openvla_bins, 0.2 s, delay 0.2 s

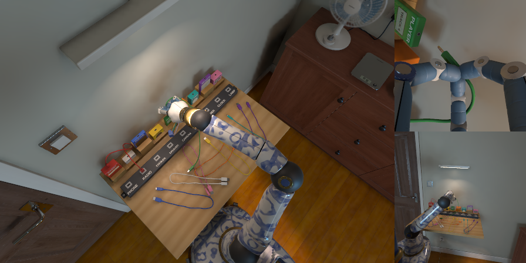R -133 -102 995, -59 -26 76, -39 -73 -55, 0, tips 0 -8 132, 7 2 135, -8 2 135. Base. Camera 1052, 0 -39 -92

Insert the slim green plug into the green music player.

128 128 128 128 127 127 42 128 128 128 128 128 128 128 128 128 128 128 128
